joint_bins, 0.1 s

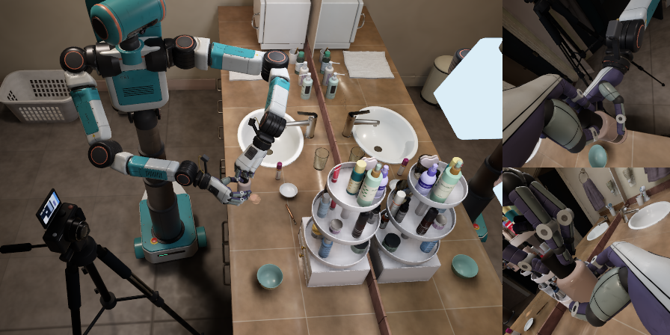R joints 45 -3 -68 73 -150 21 -88, 492 334 383, -17 94 -30, 99 16 -5, 40, tips 15 16 122, 21 70 123, 4 72 123, -13 73 119, -28 67 108. L joints 78 74 -78 96 111 -62 -43, 487 330 453, -1 0 -100, -51 86 1, 23, tips 15 -28 122, 24 -65 123, 6 -68 123, -8 -28 64, -17 -31 56. Torso joints 652. Camera 1401 95 1602, -62 18 -76, 23 97 4

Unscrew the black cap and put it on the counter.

128 128 128 128 128 128 128 70 128 128 128 128 128 128 128 128 128 128 128 128 128 128 128 129 133 126 142 100 137 178 21 128 128 128 128 128 128 128 128 128 128 128 128 128 128 128 128
